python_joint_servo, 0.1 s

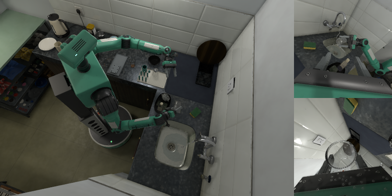R joints -3 2 30 118 49 -50 -95, 571 -415 1064, 97 10 -20, -23 56 -80, 59. L joints 71 6 -73 59 -48 64 -58, 645 -177 1173, -32 -88 -35, -93 22 30, 71. Torso joints 801. Base. Camera 79 -659 2223, 24 35 -91, 86 -51 4
right.servo_j([-0.060, 0.043, 0.517, 2.062, 0.861, -0.872, -1.662])
right.gripper.move(0.059)
left.servo_j([1.245, 0.109, -1.270, 1.024, -0.834, 1.113, -1.011])
left.gripper.move(0.071)
torso.move(0.801)
base.move(0.000, 0.000, 0.000)

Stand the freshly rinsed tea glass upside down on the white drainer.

right.servo_j([-0.024, 0.071, 0.431, 2.063, 0.918, -0.936, -1.681])
right.gripper.move(0.049)
left.servo_j([1.225, 0.112, -1.281, 1.049, -0.848, 1.072, -1.003])
left.gripper.move(0.081)
